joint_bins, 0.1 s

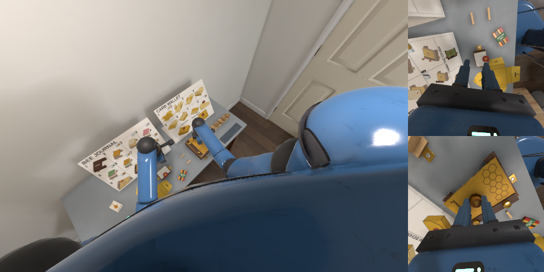R joints -10 10 77 0 -87 -75, 487 -147 79, 0 0 -100, -99 10 0, 26. L joints -19 -4 117 0 -109 110, 402 105 217, 8 -3 -100, -100 -2 -8, 30. Torso joints 845. Base. Camera 90 -23 951, 43 -17 -89, -37 -93 0

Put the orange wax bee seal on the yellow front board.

128 128 126 128 129 128 0 128 128 128 128 128 128 81 128 128 128 128
